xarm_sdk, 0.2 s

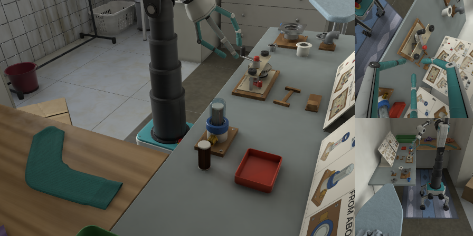R 384 -239 980, 47 33 -82, 86 1 50, 50, tips 0 -31 200, 27 16 199, -27 15 200. Base. Camera 694 -1132 1377, -41 72 -56, 88 47 -5
arm.set_servo_cartesian([384.5, -239.1, 979.6, 148.4, -16.1, 100.5])
arm.set_gripper_position(243)
arm.move_thumb(0.0, -31.5, 199.7)
arm.move_index(27.0, 15.7, 199.2)
arm.move_middle(-27.3, 15.4, 199.8)
base.move(0.0, 0.0, 0.0)

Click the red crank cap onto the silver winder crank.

arm.set_servo_cartesian([375.1, -256.0, 979.1, 141.4, -19.4, 102.7])
arm.set_gripper_position(240)
arm.move_index(26.7, 16.0, 199.2)
arm.move_middle(-27.2, 15.3, 199.9)
base.move(-0.1, -0.1, 0.0)
